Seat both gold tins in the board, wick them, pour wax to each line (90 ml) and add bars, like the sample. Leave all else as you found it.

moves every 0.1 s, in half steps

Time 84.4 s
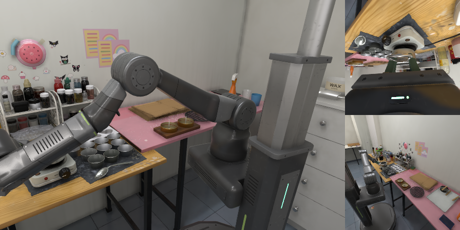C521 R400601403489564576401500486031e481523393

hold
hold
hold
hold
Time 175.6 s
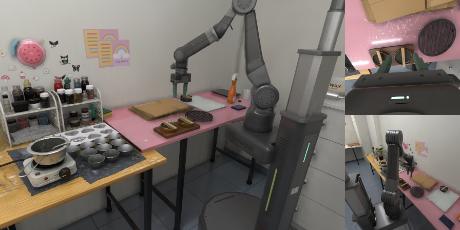C521 R517584552500600500580500560060e580464523

hold
hold
hold
hold
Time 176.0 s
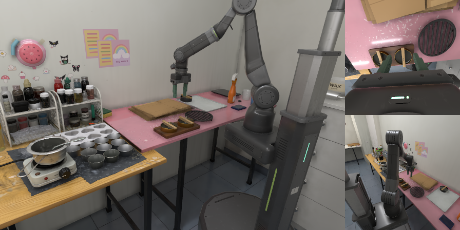C521 R517584552500600500580500560060e580464523

hold
hold
hold
hold
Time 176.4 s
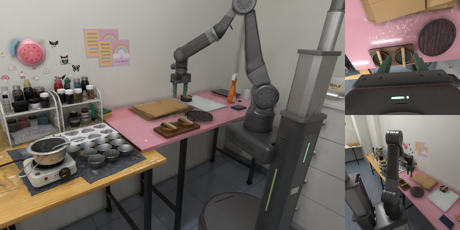C521 R517584552500600500580500560060e580464523

hold
hold
hold
hold
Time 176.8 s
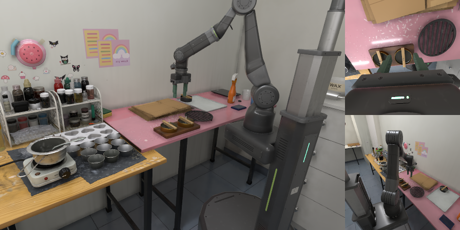C521 R517584552500600500580500560060e580464523

hold
hold
hold
hold
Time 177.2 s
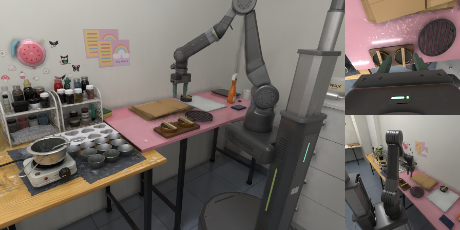C521 R517584552500600500580500560060e580464523

hold
hold
hold
hold
